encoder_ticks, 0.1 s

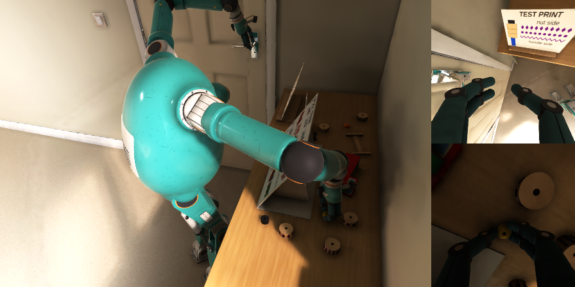R joints 47 94 -73 110 -98 55 -44, 322 -460 18, -2 -2 -100, -24 -97 3, 15, tips 0 -16 146, 12 14 146, -12 17 147. L joints 126 90 -106 114 -88 70 -78, 496 332 341, 42 8 -90, -53 -79 -32, 27, tips 0 22 146, 12 -22 146, -12 -22 146. Torso joints 477. Base. Camera -230 -944 907, 27 73 -62, 90 -43 -11
2588,3118,1218,3302,933,2669,1546,15,0,-16,146,12,14,146,-12,17,147,3477,3066,845,3340,1041,2839,1157,27,0,22,146,12,-22,146,-12,-22,146,477,0,0,2048

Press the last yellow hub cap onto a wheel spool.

2602,3141,1231,3323,944,2688,1548,0,0,-5,141,12,6,143,-12,6,143,3477,3067,845,3341,1041,2839,1156,27,0,23,146,12,-21,146,-12,-22,146,477,0,0,2048
